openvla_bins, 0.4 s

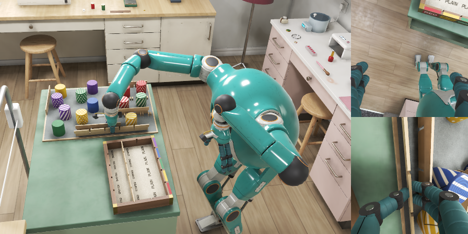R -298 53 1807, -11 52 85, -16 -85 50, 0, tips 0 -7 145, 12 8 146, -12 8 146. L 151 141 1421, -5 77 64, -43 -59 68, 126, tips 0 75 145, 12 -74 147, -12 -74 147. Base. Camera 1242, 6 -78 -63

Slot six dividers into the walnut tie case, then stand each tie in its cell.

132 93 97 128 131 130 0 128 128 128 128 128 128 128 128 128 128 128 128 128 128 128 255 128 128 128 128 128 128 128 128 128 128 128 128
